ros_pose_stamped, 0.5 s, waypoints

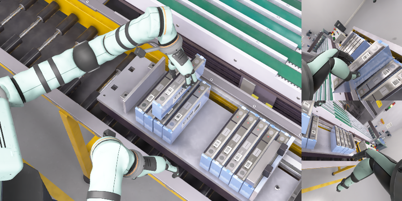R 562 -43 393, 0 0 -100, 100 0 0, 81, tips 13 -10 103, 18 89 104, 3 90 105. L 671 231 378, -4 5 -100, -70 71 6, 28, tips 13 -20 104, 19 -60 105, 3 -61 105. Camera 518 -442 1498, 5 48 -87, 99 -12 -1
right_pose: {position: {x: 0.5622, y: -0.0431, z: 0.3932}, orientation: {x: -0.707, y: -0.708, z: 0.002, w: 0.001}}
right_gripper: {position: 0.0806}
right_thumb: {thumb_x: 0.0126, thumb_y: -0.0103, thumb_z: 0.1033}
right_index: {index_x: 0.0178, index_y: 0.0890, index_z: 0.1043}
right_middle: {middle_x: 0.0034, middle_y: 0.0896, middle_z: 0.1053}
left_pose: {position: {x: 0.6705, y: 0.2308, z: 0.3778}, orientation: {x: 0.382, y: -0.924, z: -0.031, w: 0.008}}
left_gripper: {position: 0.0276}
left_thumb: {thumb_x: 0.0128, thumb_y: -0.0202, thumb_z: 0.1044}
left_index: {index_x: 0.0193, index_y: -0.0598, index_z: 0.1055}
left_middle: {middle_x: 0.0032, middle_y: -0.0609, middle_z: 0.1049}

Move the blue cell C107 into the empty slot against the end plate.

right_pose: {position: {x: 0.5610, y: -0.0435, z: 0.3936}, orientation: {x: -0.707, y: -0.707, z: 0.001, w: 0.000}}
left_pose: {position: {x: 0.5972, y: 0.3022, z: 0.3693}, orientation: {x: 0.382, y: -0.923, z: -0.047, w: 0.020}}
left_gripper: {position: 0.0124}
left_thumb: {thumb_x: 0.0161, thumb_y: -0.0503, thumb_z: 0.0921}
left_index: {index_x: 0.0173, index_y: -0.0374, index_z: 0.0974}
left_middle: {middle_x: 0.0033, middle_y: -0.0500, middle_z: 0.1010}
